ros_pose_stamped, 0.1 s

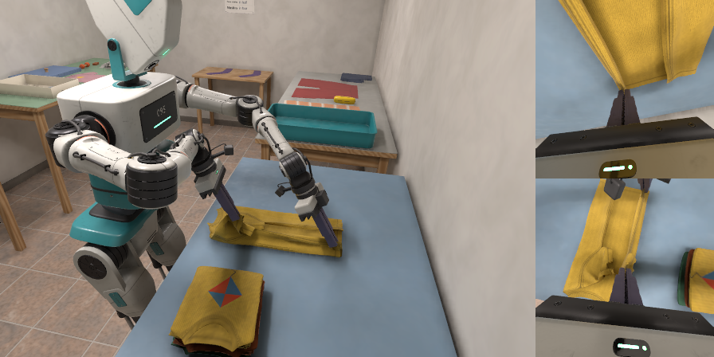R 381 -60 97, 43 10 -90, 14 -99 -5, 3. L 675 -49 49, 53 -9 -85, 18 98 0, 2. Base. Camera 639 -863 691, -17 86 -49, 98 21 3
right_pose: {position: {x: 0.3805, y: -0.0602, z: 0.0970}, orientation: {x: -0.971, y: -0.061, z: -0.226, w: 0.039}}
right_gripper: {position: 0.0027}
left_pose: {position: {x: 0.6753, y: -0.0490, z: 0.0488}, orientation: {x: 0.084, y: 0.957, z: -0.024, w: 0.277}}
left_gripper: {position: 0.0024}
base: {forward: 0.0000, left: 0.0000, turn_left: 0.000}

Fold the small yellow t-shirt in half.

right_pose: {position: {x: 0.3810, y: -0.0438, z: 0.0879}, orientation: {x: -0.963, y: -0.125, z: -0.231, w: 0.052}}
right_gripper: {position: 0.0000}
left_pose: {position: {x: 0.6748, y: -0.0429, z: 0.0458}, orientation: {x: 0.085, y: 0.957, z: -0.025, w: 0.276}}
left_gripper: {position: 0.0002}
